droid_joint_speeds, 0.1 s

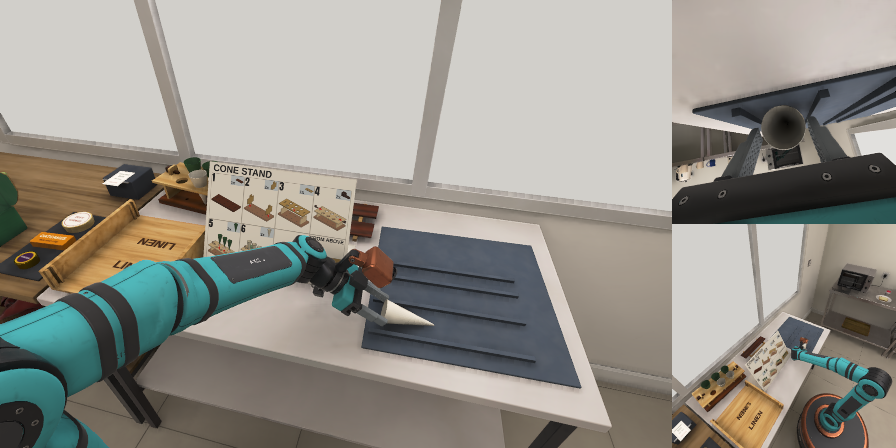R joints 15 -7 128 -65 59 108, 527 -300 42, 6 -82 -57, 100 7 0, 61. Camera -16 -319 700, 77 18 -61, 24 -97 1

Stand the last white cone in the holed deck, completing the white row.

[0.00, 0.01, 0.00, -0.01, -0.01, 0.01, 0.49]
